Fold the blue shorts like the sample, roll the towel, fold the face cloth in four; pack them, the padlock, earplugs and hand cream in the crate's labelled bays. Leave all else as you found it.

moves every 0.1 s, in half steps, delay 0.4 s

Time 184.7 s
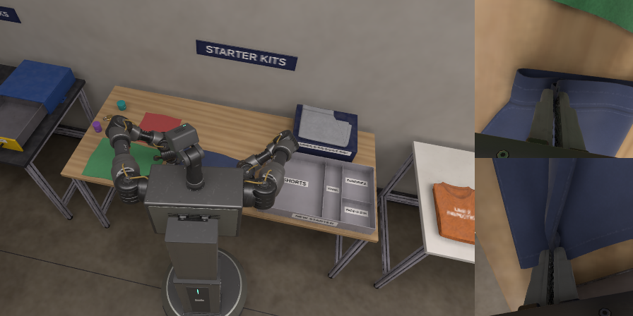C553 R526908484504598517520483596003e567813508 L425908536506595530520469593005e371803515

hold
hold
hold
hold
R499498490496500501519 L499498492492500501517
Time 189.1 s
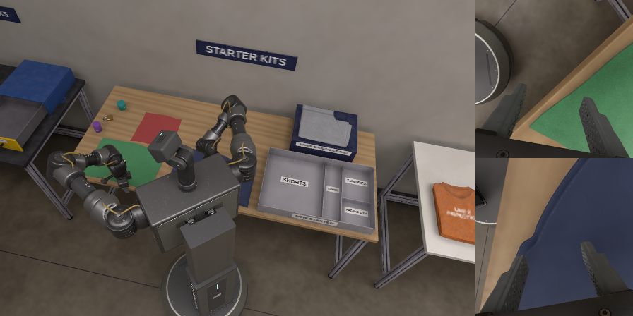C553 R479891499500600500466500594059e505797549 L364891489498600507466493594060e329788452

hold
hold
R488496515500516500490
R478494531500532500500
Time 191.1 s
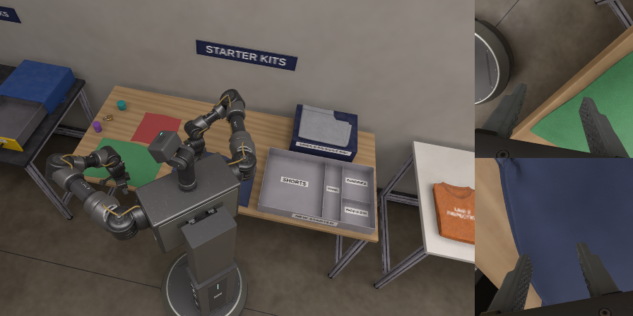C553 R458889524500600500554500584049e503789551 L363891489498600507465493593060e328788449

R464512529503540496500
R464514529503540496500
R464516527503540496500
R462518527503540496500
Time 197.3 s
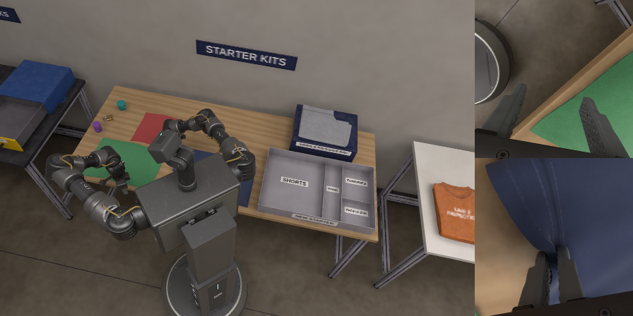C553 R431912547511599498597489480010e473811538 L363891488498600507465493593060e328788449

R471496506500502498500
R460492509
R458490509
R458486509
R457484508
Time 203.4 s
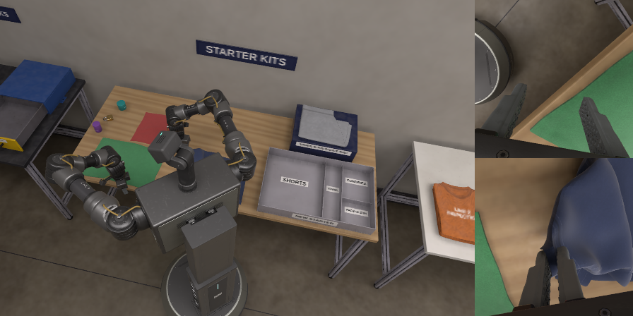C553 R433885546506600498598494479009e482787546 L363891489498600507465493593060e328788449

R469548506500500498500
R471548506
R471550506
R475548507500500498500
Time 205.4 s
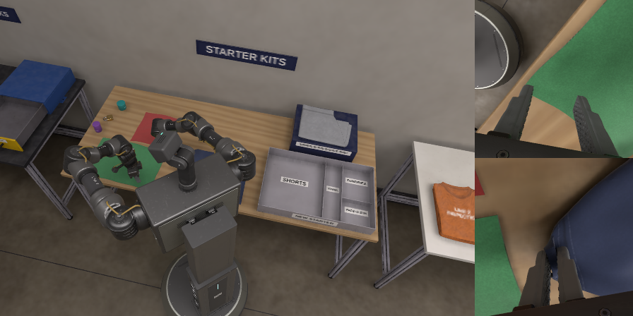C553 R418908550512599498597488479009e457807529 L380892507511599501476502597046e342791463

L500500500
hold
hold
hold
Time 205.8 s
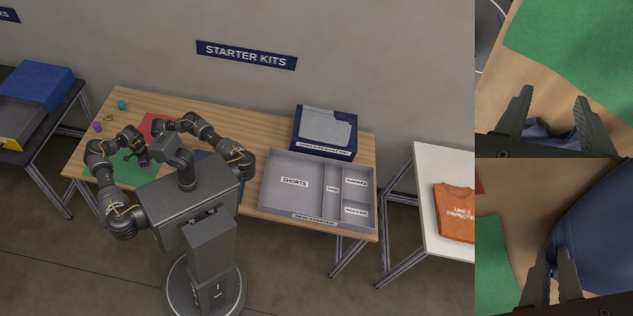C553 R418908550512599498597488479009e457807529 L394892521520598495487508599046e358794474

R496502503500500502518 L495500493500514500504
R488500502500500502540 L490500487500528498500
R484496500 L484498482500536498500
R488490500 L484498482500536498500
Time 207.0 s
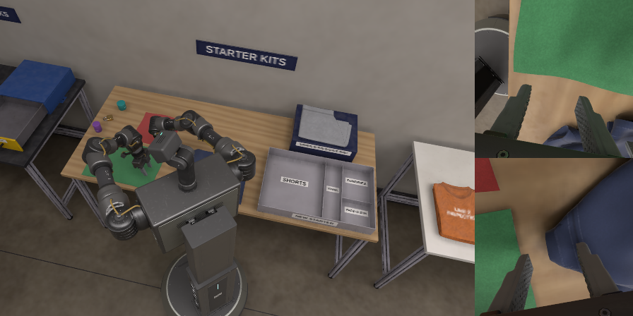C553 R416901549511599498597489479049e459800533 L389892515519597487530506595050e358790474

R519466466494496503500 L486498484500536498500
R517472462492496503500 L486500482500534498500e496500499
R518478456489496505500 L484498484500536498500e494506497
R519484452489496505500 L484500484500536498500e496502499
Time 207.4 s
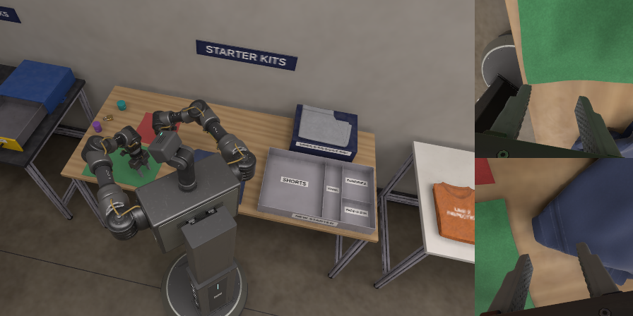C553 R419891545508600498598492480049e468792539 L386892512517597483554505584050e359788474

R519490448491496505500 L486500484498536498500e502500500
R517494446492496503500 L486498484500534498500e496498499
R518500444492496503500 L486498484500534498500e494500497
R516502440492496503500 L484500484500536498500e496498499
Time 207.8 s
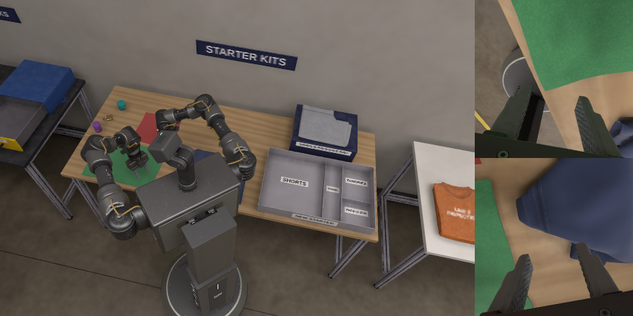C553 R423885537505600493598494483049e475789543 L383892509513597479573504568050e358788474

R519508436492496503500 L484502484500536500500e496504497
R516506438491496505500 L486496486500536498500e494496499
R519514432489496505500 L486498484500536498500e492498497
R519514432491496505500 L484498484500536498500e491500495
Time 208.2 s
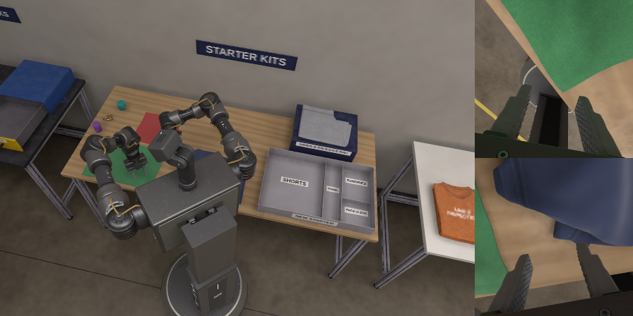C553 R427885526503599487599496486049e479790545 L380892506509597476588503548050e357788474

R517516430492496503500 L484500484500534498500e492498497
R517518430492496503500 L486500486500534498500e494496497
R518520428492496503500 L486500486500534498500e492496499
R519520432492496503500 L486500484500534498500e491504495
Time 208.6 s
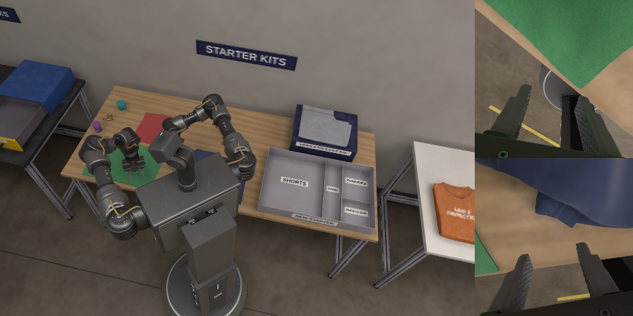C553 R431887512500598481599498489049e482794545 L377891503504597475597502524050e356787473

R510508457494498503500 L491496493500522500500e493502495
Le498504502
hold
L500496502
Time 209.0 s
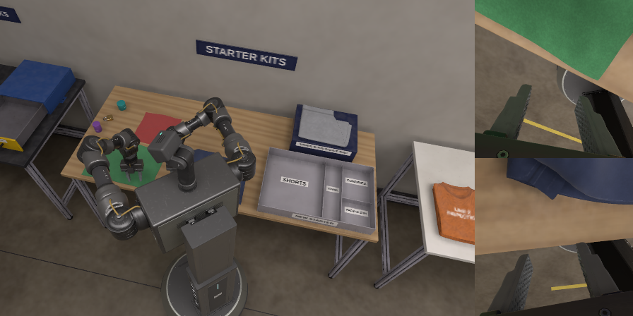C553 R434890498498597476600500492049e482800545 L374891499500597474600500499050e354787472

hold
B502500505
B507500519
B515500537
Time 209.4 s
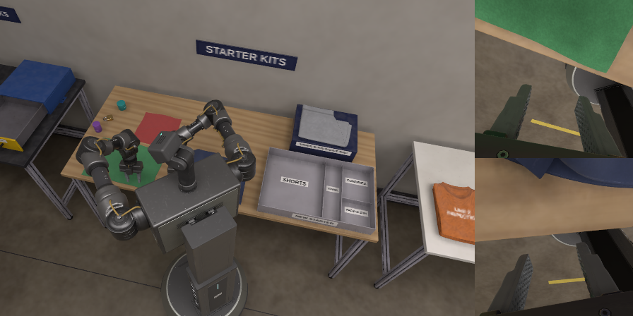C553 R435891494498596474600501493049e483802545 L373891499498597474600500493050e354787471

L494502501 B522501553
R492502501 L492504501 B526501563
B526502564
B522501556
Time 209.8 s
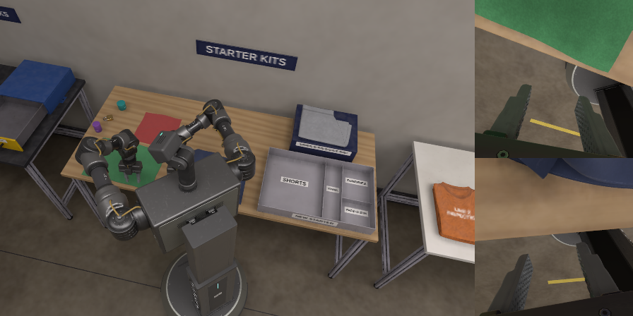C553 R432891494498597474600501496049e475802548 L370891497498597474600501496050e349787468

B517501542
B509500522
R508498501 B508500507
L506498503 B515500499
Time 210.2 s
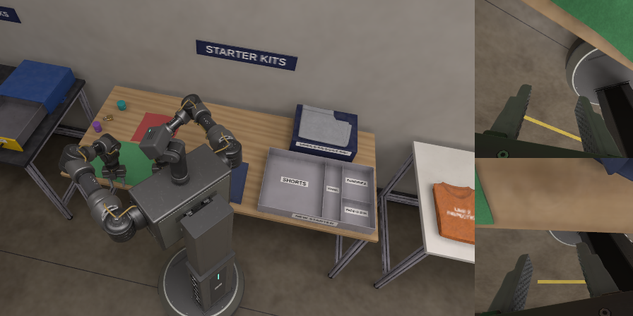C553 R413891496503596474599500511049e451802554 L351892489503597474599500511050e338787458

B530500498
R495504505500500500500 B543500499
B553500500
B560500500
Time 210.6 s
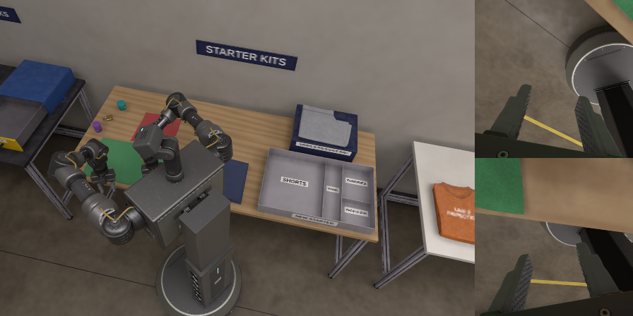C553 R404891495505597474598500519049e436802558 L343891483504597475598500519050e330787453

B562500500
B560500499
B555500500
B545500500
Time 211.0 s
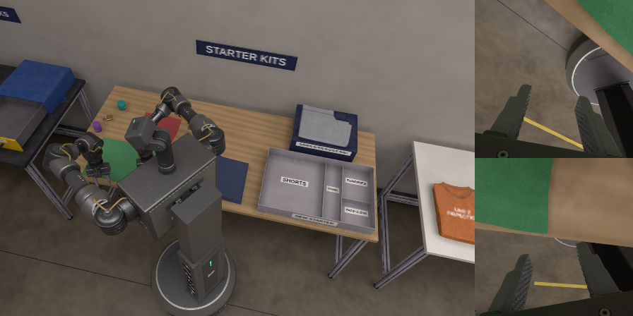C553 R391891509504597475598501519049e421802572 L329891497504597475598500519050e316787468

B533500500
B519500499
R505496495 B507500499
B500500495
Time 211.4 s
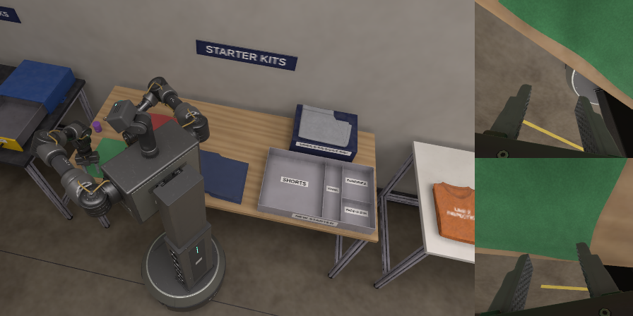C553 R376891524504597474598501519049e409802585 L314891512504597475598500519050e303787481

B499500489
B500500482
B501500477
R499502504 L499502504 B501500471
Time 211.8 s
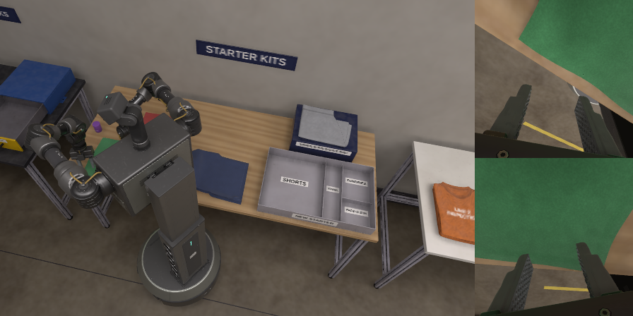C553 R368892531505596474598500518049e402802591 L307892519505597474598500519050e296787487

L502500502 B501500465
B501500459
B502500455
R502500500 B502500449
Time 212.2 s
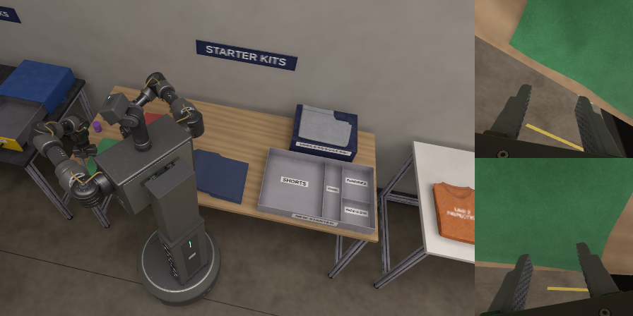C553 R372891532503597474599501514049e408802592 L311891524503597475599500514050e298787493

B502500445
B502500440
L502498500 B502500436
B502500431
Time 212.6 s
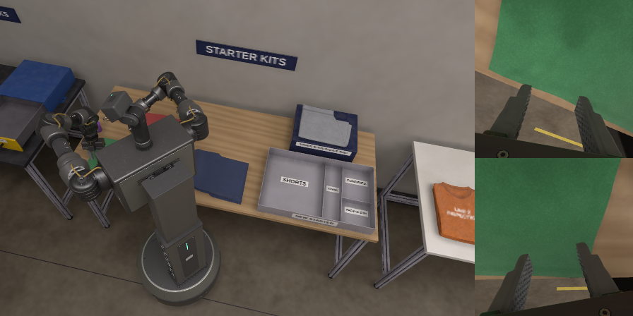C553 R382891539500597474600501501049e428802593 L320891538500597474600500501050e304787512

L502498500500502500500 B502500428
B503500424
L502500500 B503500421
R502500500500502500500 B503500418
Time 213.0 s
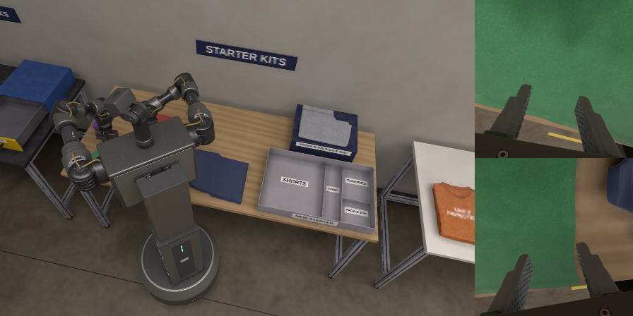C553 R397891545495597474599501484049e452802590 L336891555496597475599500484050e316787532

B503500414
B503500413
B503500411
B503500410
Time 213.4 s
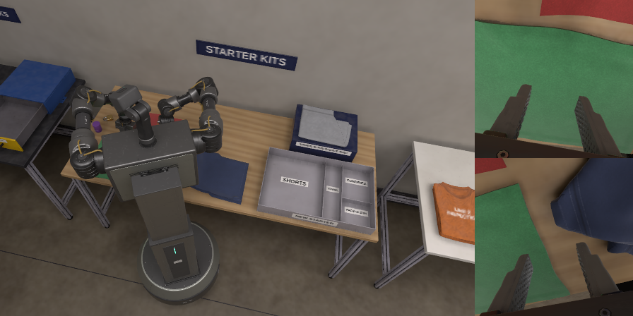C553 R417891549490597476593501463049e481802581 L359891573490597476593500462050e335787555

B504500409
B504500408
B503500408
B503500409
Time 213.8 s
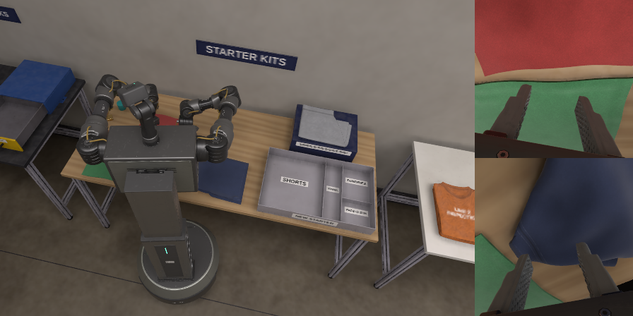C553 R440891548484597479580501440049e510802563 L390891585484597479580500440050e362787574

B503500409
B503500411
B503500412
B504500414
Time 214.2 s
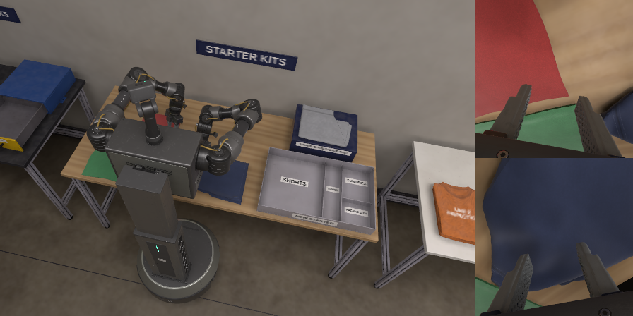C553 R460891543480597484565501424049e529802545 L419891591480597483565500424050e386787585

B504500415
B503500419
B502500422
B503500425
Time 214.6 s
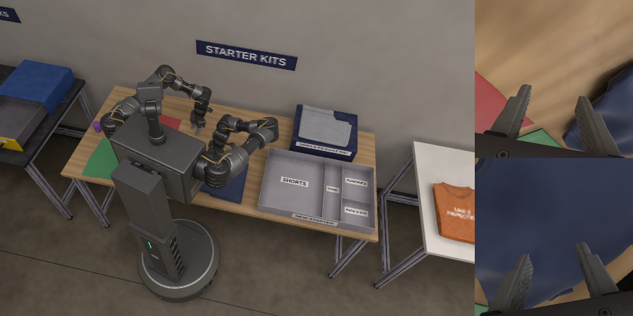C553 R482891530476597490540501409049e551802508 L457891587476597490540500409050e428787590

B503500428
B503500433
R500500502 B502500437
B502500442
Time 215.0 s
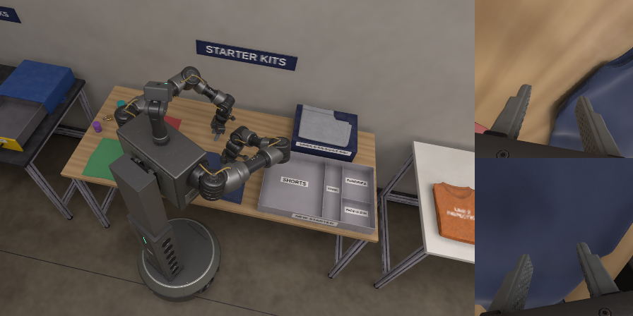C553 R497891515474597496518501402049e559802479 L485891576475597495518500402050e457787587

B502500446
L496500501 B502500451
L498500502 B502500457
R500500502 B501500463
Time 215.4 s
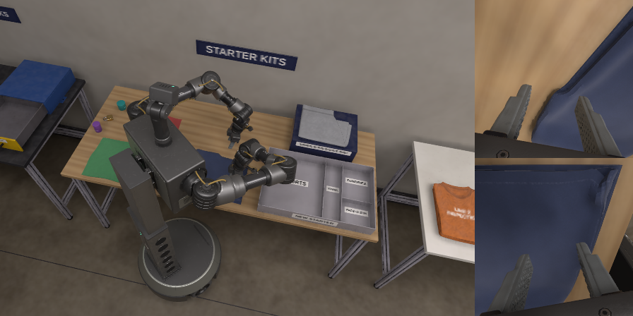C553 R506891501474597501500501400049e560802454 L506891563474597500500500400050e480787579

B501500468
R498500502500498500500 B501500474
B501500479
L500500502500498500500 B501500486
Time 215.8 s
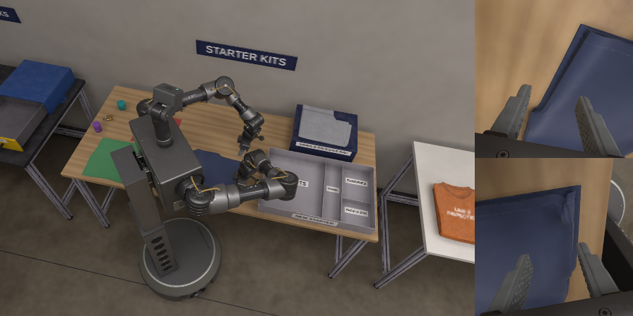C553 R511891489474597504486501401049e559802437 L519891551474597504486500401050e495787571

B500500492
L498500502
hold
hold
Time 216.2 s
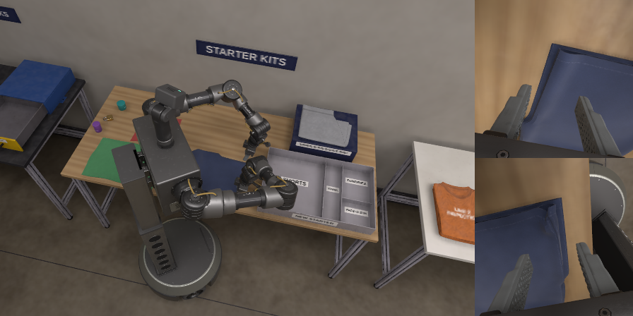C553 R513891483475597506480501402049e557802429 L526891544475597506479500402050e502787567

hold
hold
R502524502500500498506 L500524500498500498506
R501546504501500496500 L500546500496498497500
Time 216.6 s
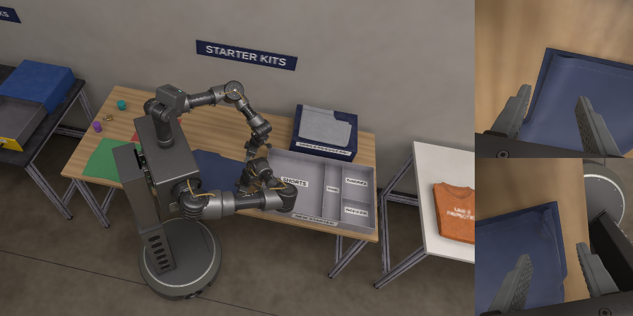C553 R513891483475597506479501402049e557802428 L526891543475597506479500402050e502787566

R499560506501500494500 L498560500496498497500
R503558508503500494500 L500560500495500495500
R501560506503500494500 L500560498495500495500
R501554504503500494500 L498554498497498496500
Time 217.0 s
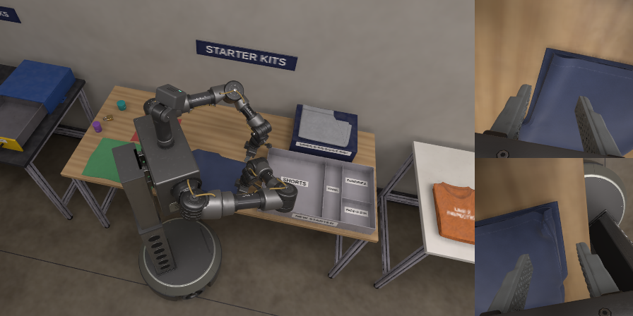C553 R513894483475597506479501402049e556805429 L526894543476597505479500402052e502791567

R500534502 L498534498
hold
hold
L500500500
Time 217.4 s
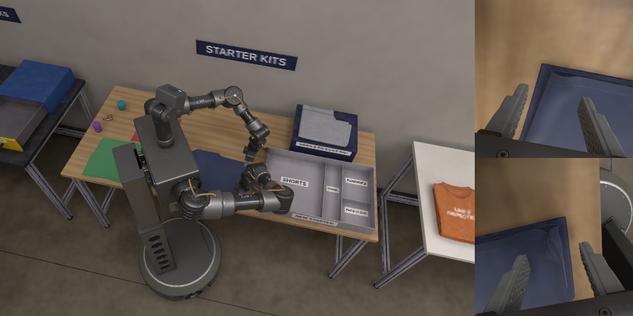C553 R514907484479597507479503402055e553814431 L526906543478597501480497402056e501800567

hold
hold
R500502500
R500504500 L498502500
R498506502 L498506500
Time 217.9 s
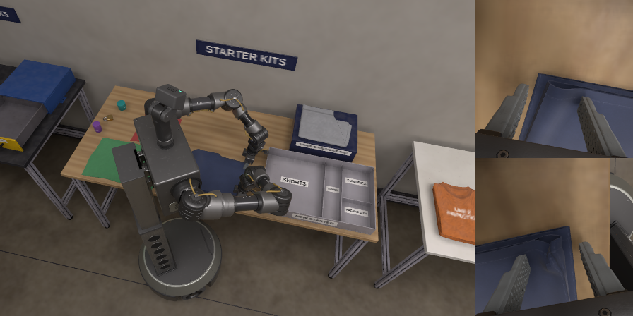C553 R514909484480598508479504402055e553815431 L526910543479598501480497402056e501801567

R498506502 L498508500
R498506500 L498506500
R498506500 L498506500
R498506500 L498506500
R498506502 L498508500
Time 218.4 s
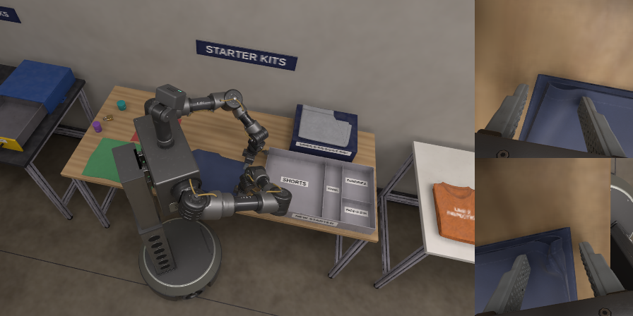C553 R514910485480598508479504402055e553815431 L526910543479598501480497402056e501802566

L498508500
R500506500 L498508500
R500506500 L498506502
R498506500 L498506502
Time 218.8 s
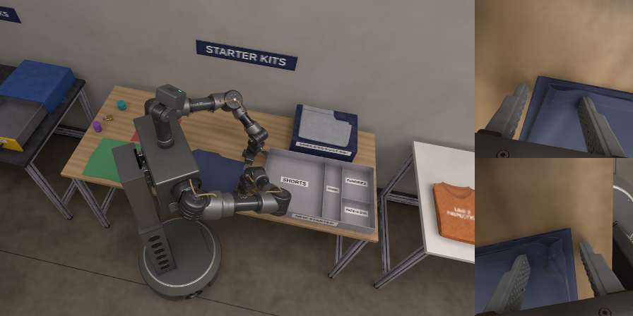C553 R513911485480598508479504402055e552816431 L526911543479598501480497402056e501803566

R498506500
hold
hold
hold
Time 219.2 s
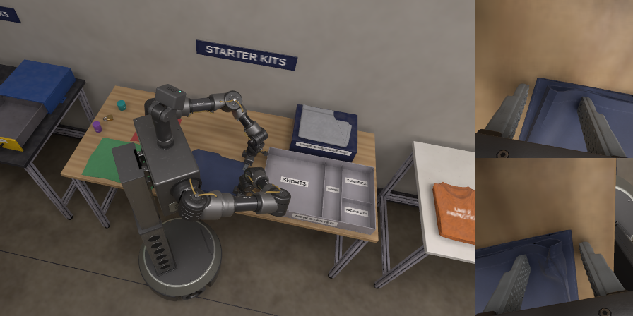C553 R513912485480598508479504402055e552817431 L525912543479598501481497402056e500803566

R499506504498500500494 L498506498500500500494
R499506506498500500488 L497506496500500500488
R499506508 L497506494e498514500
R499506504498500502492 L498506498502500500492e498510498
R501506504 L497506496e501506496
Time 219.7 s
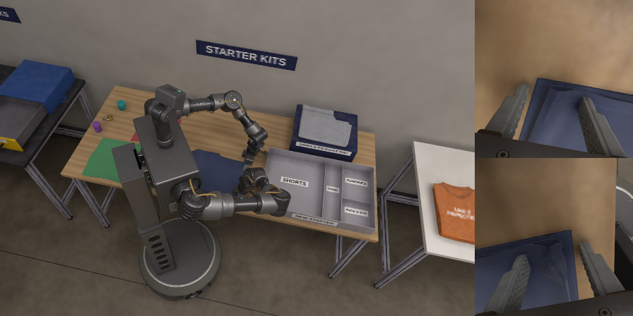C553 R513913485481598508479504402055e552817431 L525912543479598500481496402053e500804567

R501506504498500502493 L498506500502500500493
R501506506 L498506498
R499506504496500501494 L498506498502500500494
R501506504 L497506496
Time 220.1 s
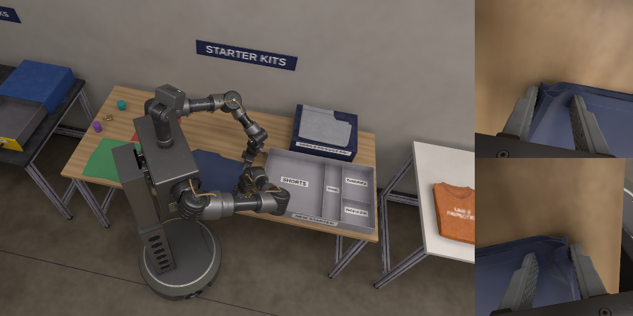C553 R513912487481598509479505402036e552817432 L525912541479598500480496402036e500805567

R502506502498500500493 L499506496502500500493
R501506504 L499506494
R501508504498500500493 L499506494502500502493
R501508506 L497506492
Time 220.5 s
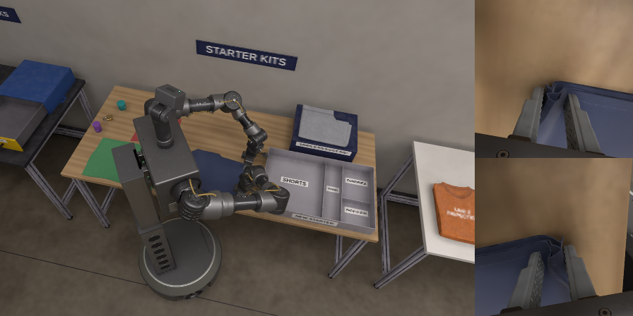C553 R514912488481598508479504402024e552817433 L525912540479598500480496402024e500804566

R503506506500500502493 L499506492500500500493
R503508508500500502493 L499506494500500500493
R503510508500500500495 L499508494500500500495
R501508506500500500495 L499508496500500500495
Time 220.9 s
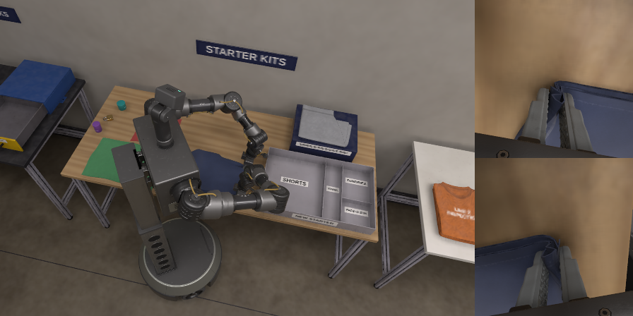C553 R514912489481598508479504402013e551817435 L524912539479598501480497402014e501805565

R501510504500502500495 L498506498500500500495
hold
hold
hold
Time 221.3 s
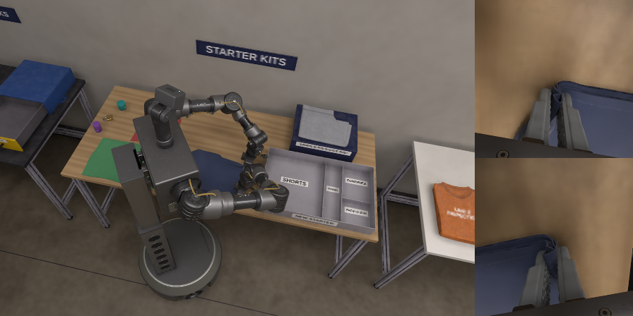C553 R514912490481598508479504402009e551817436 L524912538479598501480497402009e501805565

R498492502498500500500 L496488499
R494472501496500499500 L492468501500500498500
R490458503494498499500 L489454505
R488452502494498497500 L487450504503500496500
R488450502 L488450502
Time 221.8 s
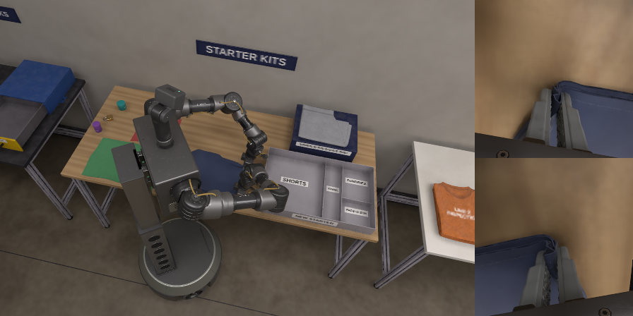C553 R514912490481598508479504402009e551817436 L524912538479598501480497402008e501805565

R488456500496500497500 L490454501503502496500
R494472499496500499500 L494472501
L498490502500500500500
L500500500
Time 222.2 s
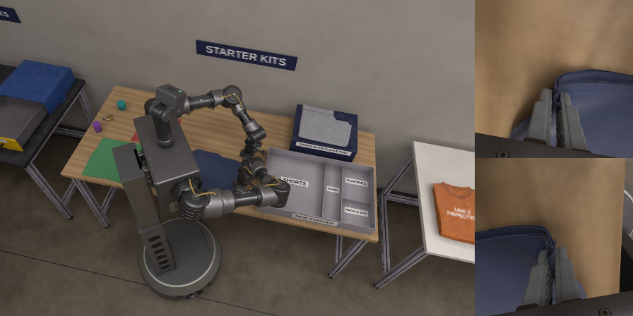C553 R512903491482598505480501402005e552812439 L522903538482598502480499402007e500799570

hold
hold
hold
hold
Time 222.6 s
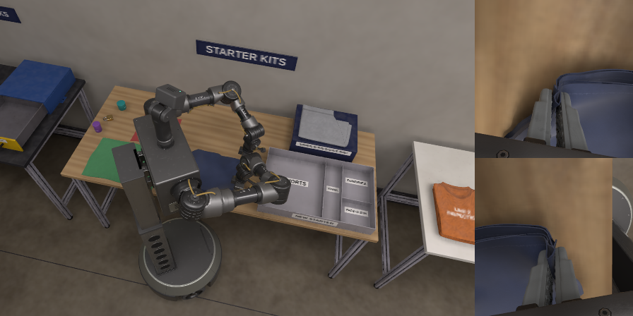C553 R511899491483598503480499402005e552808441 L521898539483598503480499402007e499794572

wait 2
R502472498500496498500 L496474499500498498500
R505446495499492494500 L492446499501494496500
R507430495499490494500e509434509 L492430501499490494500
R505430495499490494500 L490432501499490494500
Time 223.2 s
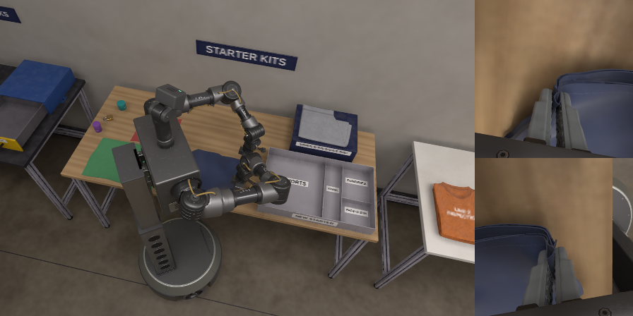C553 R511899491483598503480499402005e552808441 L521898539483598503480499402007e499794572

R507430495499490494500e505418509 L492434501501490494500
R507432493499492494500e503416510 L494434499501492496500
R509432493499492496500e499422504 L494434501501492496500
R509432493499490496500 L494434499499492494500
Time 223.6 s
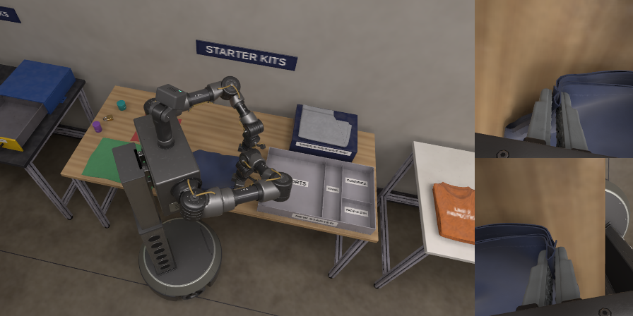C553 R512890490485599502484500401005e553801442 L520890538485599502483500401007e497788576

R509432493499490494500e496432497 L492434499499490494500
R511432493499490494500e490416499 L494432497499490496500
R513434494499490494500e488416496 L494434497501490496500e485442504
R517434492499488494500e489428488 L497434496501490494500e484428496
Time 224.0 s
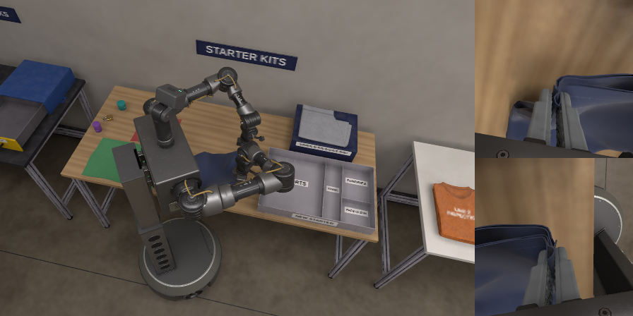C553 R514874489490599501491500400005e554782443 L518875539490599501490500400007e493776582

R517434492499488494500e490438483 L497434494501488494500e485430494
R519434492501488494500 L499434494501488494500
R519434494501488494500 L499434494501488494500
R521434495499488494500 L499434494501488494500
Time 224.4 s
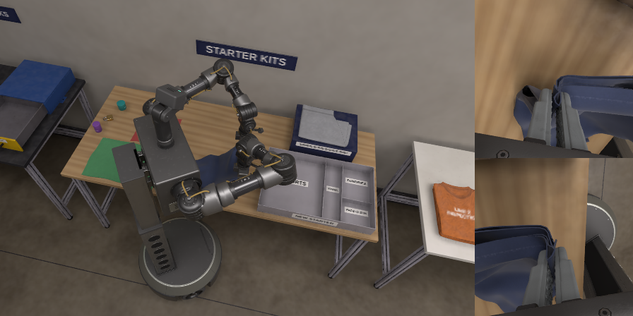C553 R516862488494600500497500400005e552769442 L517863538493600500496500400007e490769584

R521434495499490494500e481436479 L499434494501488494500
R521434493499490492490e473422476 L501432494501488494500
R521434493501488492500e471426474 L501434492501488494500e477446491
R523434493501488494500e476440471 L501432492501488492500e472432484
